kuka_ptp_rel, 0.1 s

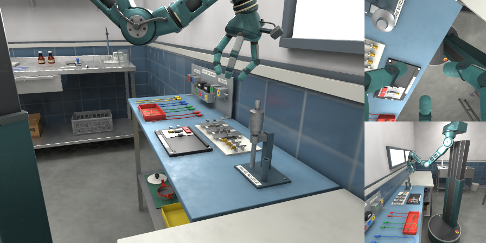R joints 57 39 87 8 -104 164, 341 -398 297, -23 17 -96, -77 58 29, 55, tips 0 -36 152, 31 18 152, -31 18 152. Torso joints 843. Base. Camera -304 -742 406, 74 59 -32, 62 -79 0

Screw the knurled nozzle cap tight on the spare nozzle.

END
